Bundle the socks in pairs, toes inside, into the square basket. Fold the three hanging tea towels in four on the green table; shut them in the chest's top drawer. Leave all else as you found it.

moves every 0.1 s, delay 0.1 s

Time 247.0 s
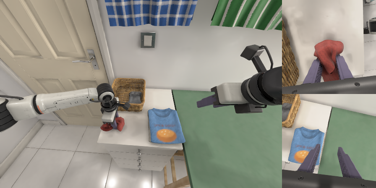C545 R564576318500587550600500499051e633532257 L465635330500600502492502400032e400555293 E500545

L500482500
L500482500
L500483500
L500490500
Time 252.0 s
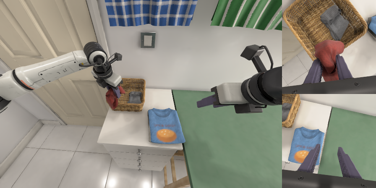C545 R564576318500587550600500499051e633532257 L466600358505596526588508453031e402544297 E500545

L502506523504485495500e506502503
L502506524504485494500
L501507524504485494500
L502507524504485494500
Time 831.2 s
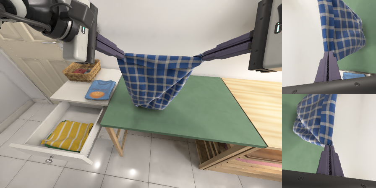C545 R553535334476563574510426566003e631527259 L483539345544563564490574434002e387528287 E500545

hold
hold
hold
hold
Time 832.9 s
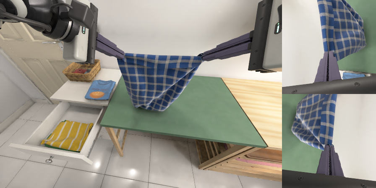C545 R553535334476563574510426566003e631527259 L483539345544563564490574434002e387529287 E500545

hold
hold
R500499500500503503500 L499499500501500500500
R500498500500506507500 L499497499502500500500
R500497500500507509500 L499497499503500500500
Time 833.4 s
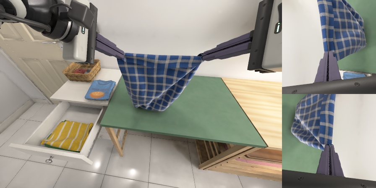C545 R553535334476561575517426565003e631528259 L483539345544562565490575435002e387529287 E500545

R500497499499507510500 L499497499503500500500
R500497499499508510500 L499497499503500500500
R500497499500509510500 L499496499503500499500
R500497499500509511500 L499496498503499499500
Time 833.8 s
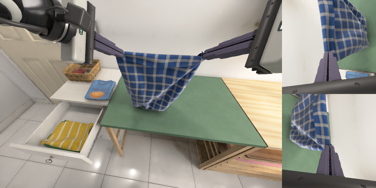C545 R553534334476558578536431563003e632528258 L483537345545559567490578438002e386529286 E500545

R500497499499509512500 L499496498503499500500
R501496500499509512500e501498496 L499496499503500500500e496496496
R500496500499509512500 L499496499503500500500e496497496
R500496499499509512500 L499496499504500499500
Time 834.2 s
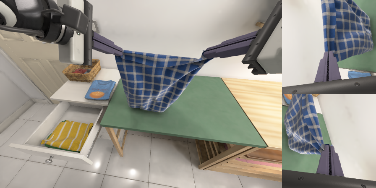C545 R553532334477555580556440557003e632528257 L482535344544556570491581442002e385528285 E500545

R500497498500509512500 L500496499504500499500
R500497499500509513500 L499496499503500500500
R501496499499508513500 L499497499503500500500
R500496499499507513500 L499497499503500499500
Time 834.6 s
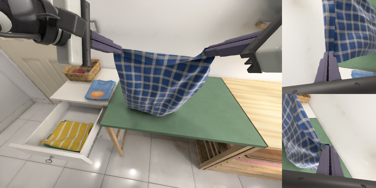C545 R553530333477551583574454549003e633528256 L482534344545552573492584446002e384528283 E500545

R500497499500507513500 L499497499503500499500
R500497499500508512500 L500496499503500500500
R501497499499507512500 L500496499503500500500
R501497499499507511500 L500497499503500500500
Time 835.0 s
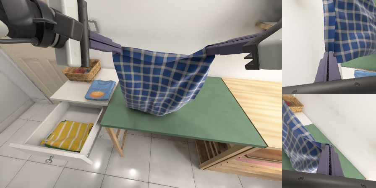C545 R553529333477547585587470540003e633529254 L482532343545548575492586450002e383529283 E500545

R501497498500507510500 L500498499503500500500
R500497499500506510500 L499498499503500499500
R500498499499505509500 L499498499
L499498500501500500500
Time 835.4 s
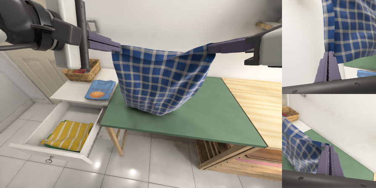C545 R553528332478544587593484532003e634529254 L482531343546545577493588453002e382529282 E500545

R500499500500501501500 L500499500
hold
R500500500
hold
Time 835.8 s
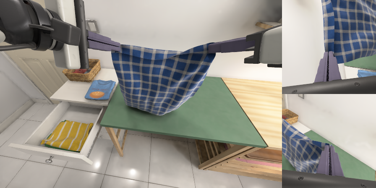C545 R553528332479544587594484531003e633529254 L482531343546544577493588453002e382529282 E500545

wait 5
R500500501 L500500501
R502501506 L499501506
R504503511 L499502512
R505504513500500501500 L499503515
R505503512 L499503514
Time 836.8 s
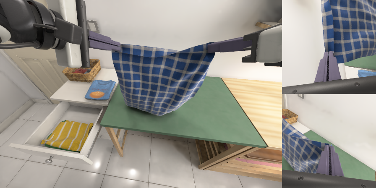C545 R554529336478544587594485531003e634530254 L481531346546545577493588453002e382530282 E500545

R504501507 L499501508
hold
L500500500501500500500
hold
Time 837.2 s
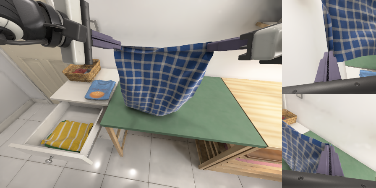C545 R556529338478544587594485531003e634531253 L481532349546544577493588453002e383531283 E500545

L499500500
R500500500
B495500500
B483500500
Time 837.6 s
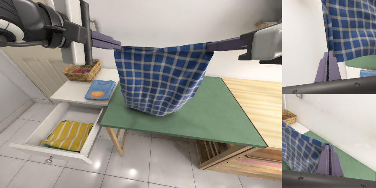C545 R556529338478544587594485531003e634531253 L481532349546544577493588454002e382531282 E500545

B469500500
B457500500
B448500500
B443500500
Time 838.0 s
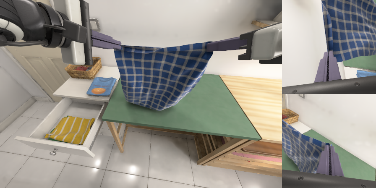C545 R556529338478544587594485531003e634531250 L481532349546544577493588454002e382531279 E500545

L500499499500500500500 B441500500
B442500500
B447500500
B454500500
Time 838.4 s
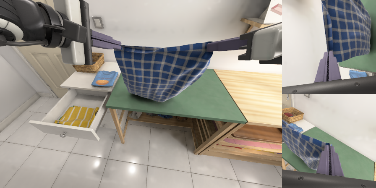C545 R556529338478544587594485531003e634531251 L481532349546544577493588454002e382531280 E500545

B465500500
B477500500
B491500500
hold
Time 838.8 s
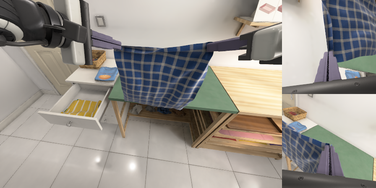C545 R556529338478544587594485531003e634531254 L481532349546544577493589454002e382531283 E500545

hold
hold
hold
hold
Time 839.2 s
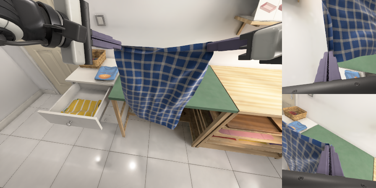C545 R556529338478544587594485531003e634531254 L481532349546544577493588454002e382531283 E500545

hold
L500500500
hold
hold
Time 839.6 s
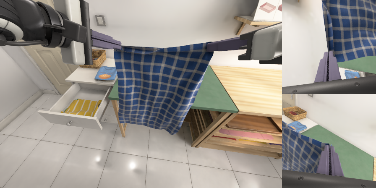C545 R556529338478544587594485531003e634531254 L481532349546544577493588454002e382531283 E500545

R500500500
hold
hold
hold
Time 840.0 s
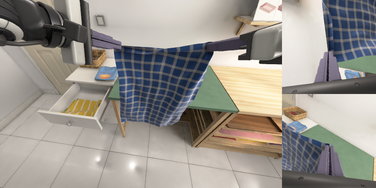C545 R556529338478544587594485531003e634531254 L481532349546544577493588454002e382531283 E500545

hold
hold
hold
hold
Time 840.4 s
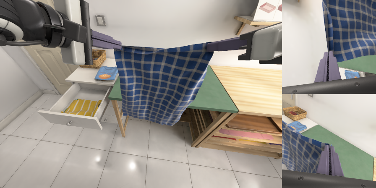C545 R555529338478544587594485531003e634531254 L481532349546544577493588454002e382531283 E500545

hold
hold
hold
hold
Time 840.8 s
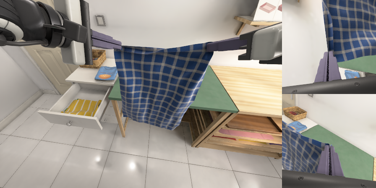C545 R555529338478544587594485531003e634531254 L481532349546544577493588454002e382531283 E500545

hold
hold
hold
hold
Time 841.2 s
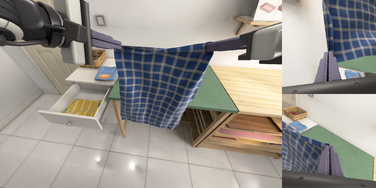C545 R555529338478544587594485531003e634531254 L481532349546544577493588454002e382531283 E500545

hold
hold
hold
hold
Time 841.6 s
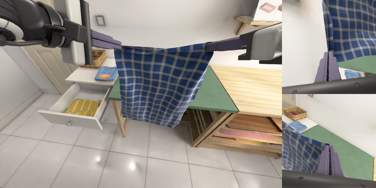C545 R555529338478544587594485531003e634531254 L481532349546544577493588454002e382531283 E500545

hold
hold
hold
hold
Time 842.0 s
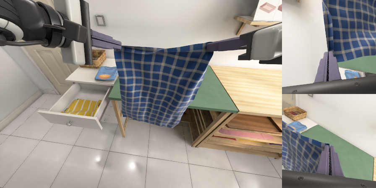C545 R555529338478544587594485531003e634531254 L481532349546544577493588454002e382531283 E500545

hold
hold
hold
hold
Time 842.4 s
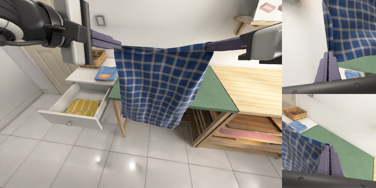C545 R555529338478544587594485531003e634531254 L481532349546544577493588454002e382531283 E500545

hold
hold
hold
hold
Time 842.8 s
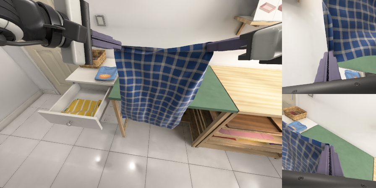C545 R555529338478544587594485531003e634531254 L481532349546544577493588454002e382531283 E500545

hold
hold
hold
B505500500
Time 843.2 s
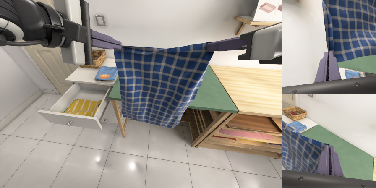C545 R555529338478544587594485531003e634531254 L481532349546544577493588454002e382531283 E500545

B514500500
B526500500
B538500500
B548500500
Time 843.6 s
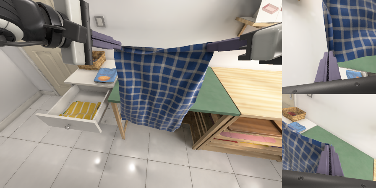C545 R555529338478544587594485531003e634531254 L481532349546544577493588454002e383531283 E500545

B555500500
B560500500
B563500500
B562500500
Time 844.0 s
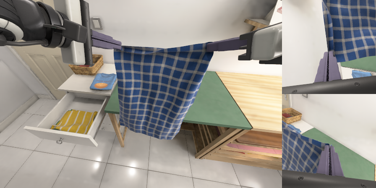C545 R556529338478544587594485531003e634531254 L481532349546544577493588454002e383531283 E500545

B559500500
B553500500
B546500500
B536500500
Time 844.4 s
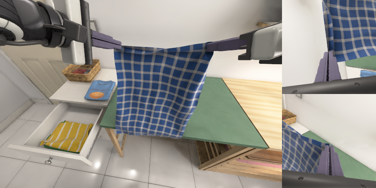C546 R555529338478544587594485531003e634531253 L482532349546544577493588453002e382531282 E500545

B525500500
B513500500
hold
hold
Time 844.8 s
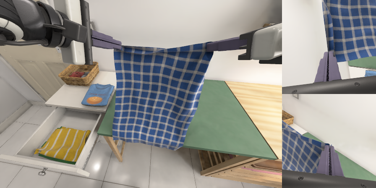C546 R555529338478544587594485531003e634531253 L482532349546544577493588454002e383531282 E500545

hold
hold
hold
hold
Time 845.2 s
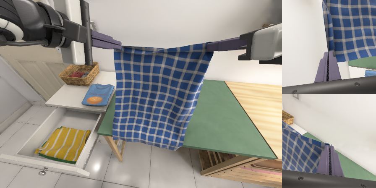C545 R555529338478544587594485531003e634531254 L482532349546544577493588454002e382531282 E500545

hold
R501505506 L501505506
R502510513 L502510513
R502512517499500500500 L502513516499500500500
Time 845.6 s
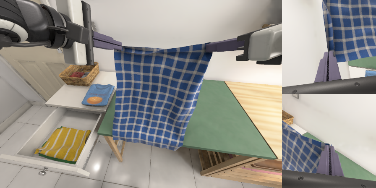C545 R556531341478544587594485531003e634532254 L482534352546544577493588454002e383532283 E500545

R502513517 L502513516
R502513516 L502513517
R503514517 L503514518500500500500
R503515519 L503515519
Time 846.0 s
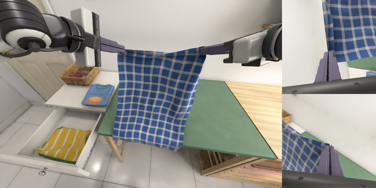C545 R557537349478545587594486531003e633534256 L483540360546545576493588453002e385536286 E500545

R503515519499500500500 L503515519499500500500
R503516519 L502515519
R503516520 L502517519
R503517520499500500500 L503517520500499500500
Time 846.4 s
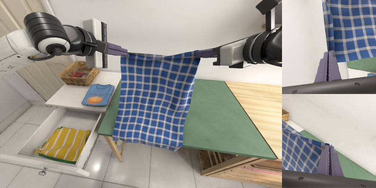C545 R558544358478546586594486532003e632537259 L484547368546546576493587451002e388539288 E500545

R503517520 L503516521499499500500
R503517521 L503517521
R503517521 L502518521
R503517521500501500500 L502518521
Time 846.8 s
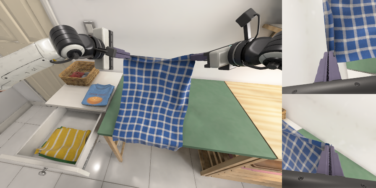C545 R560552367478547586594486532003e630540262 L486555378546547575493587450002e392543291 E500545

R503518520e496503508 L503518521
R503518520e496504507 L503519520e509505506
R503518520 L502518520
R503519520 L502517520
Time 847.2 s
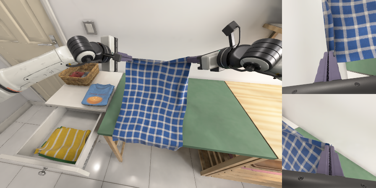C545 R561560376478547586594486531003e628543266 L487563387546547576493587450002e396546293 E500545

R503518520 L503519519
R503517519 L503517519
R503518519 L502517519
R503517519 L502517519
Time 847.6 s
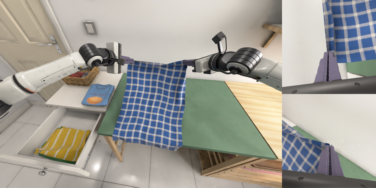C545 R562568385478547586594486531003e625546270 L489571396546547576493587450002e401549296 E500545

R503516518 L502516519
R503515518 L502515518
R502514518 L502514518
R503513517 L502513517
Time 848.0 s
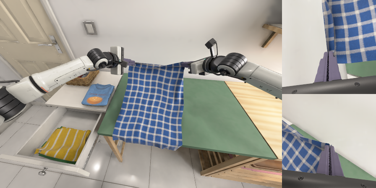C545 R563575393478547586594486531003e621549275 L490579404546547575493587450002e407551299 E500545

R503513516 L502513516
R502512515 L502512515
R502511513 L502510514
R502506508 L501506508
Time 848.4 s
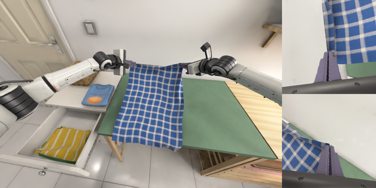C545 R564581400478547586594486531003e618551278 L491584411546547575493587450002e413552301 E500545

R501501502
L499499500
hold
hold
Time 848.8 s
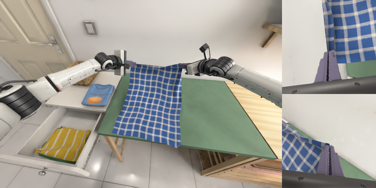C545 R564581401478547586594486531003e618552278 L491584412546547576493587451002e414552301 E500545

hold
hold
L500500500
hold
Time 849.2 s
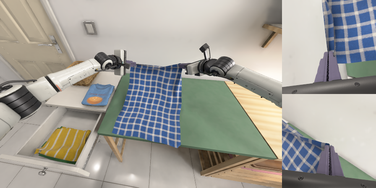C545 R564581401478547586594486531003e618552278 L491584412546547576493587451002e414552301 E500545

hold
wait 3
R499499505e498494504 L498500503
R497499510e494495508 L496500505
R496499513 L495500506
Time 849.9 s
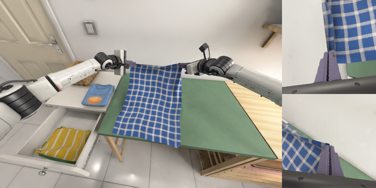C545 R564581403478547586594486531003e616550280 L490585413546547576493587450002e414552301 E500545

R496498514 L495500507
R496498514 L495499507
R496499514 L495499507
R496498514 L495500507
